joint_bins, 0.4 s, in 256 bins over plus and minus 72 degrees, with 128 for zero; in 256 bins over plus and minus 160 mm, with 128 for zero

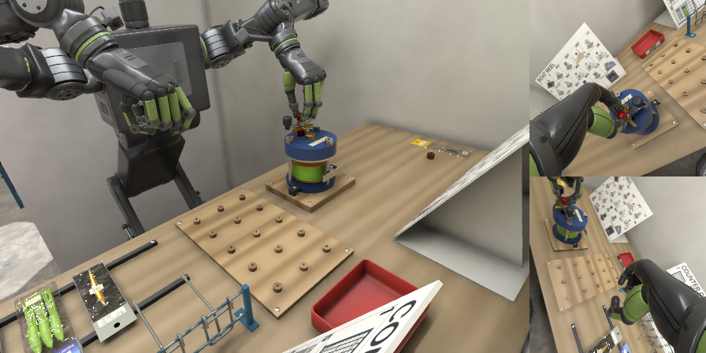R joints 123 56 -106 111 -78 59 -164, 464 -171 233, -1 0 -100, 77 64 0, 13, tips 18 27 106, 18 67 108, 6 43 74, -10 40 66, -22 39 60. L joints 122 49 -110 123 74 -71 75, 458 160 183, 0 1 -100, -100 5 0, 11, tips 17 -33 124, 23 -61 125, 7 -58 125, -10 -43 56, -22 -42 51. Torso joints 357. Base. Camera 920 -343 408, -67 55 -49, 66 75 -7

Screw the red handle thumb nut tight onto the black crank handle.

128 128 128 128 128 128 128 36 128 128 128 128 128 128 128 128 128 128 128 128 128 128 128 120 140 133 113 167 154 30 0 127 129 128 128 128 128 128 128 128 128 128 128 128 128 128 129 128 128 128
